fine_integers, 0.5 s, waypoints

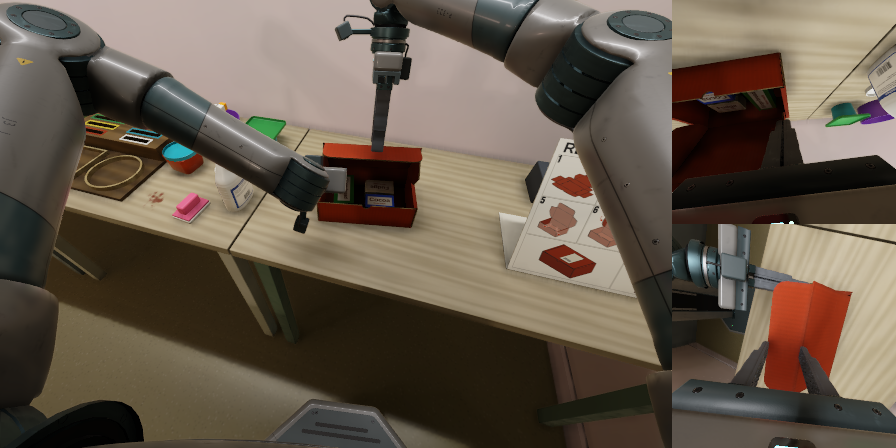R 666 -23 1012, -28 0 -96, 96 0 -28, 57. L 661 101 913, 81 1 -58, -1 100 0, 2. Base. Camera 134 9 1351, 64 7 -76, 11 -99 0
66646,-2261,101185,-20667,-20655,2997,5655,66145,10088,91273,-173,21948,30,155,0,0,0

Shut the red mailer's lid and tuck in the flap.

67560,-2333,98893,-20696,-20634,3000,5655,66148,10005,91357,-190,21836,-17,1855,-31,-8,-1
